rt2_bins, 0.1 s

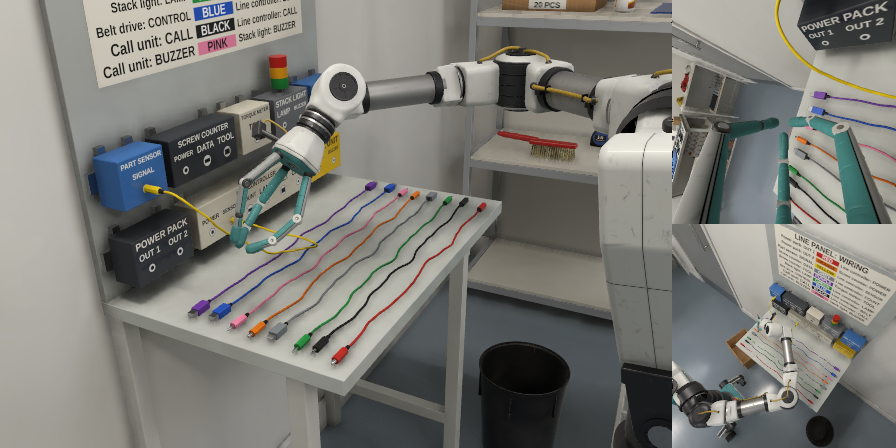R 623 84 137, 15 72 -68, -15 -66 -74, 18, tips 0 -15 199, 13 7 200, -13 7 200. Base. Camera -56 759 584, 54 -73 -41, -81 -58 -4

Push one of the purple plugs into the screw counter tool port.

0 139 129 117 129 127 142 229 128 128 128 128 128 128 128 128 128 128 128 128
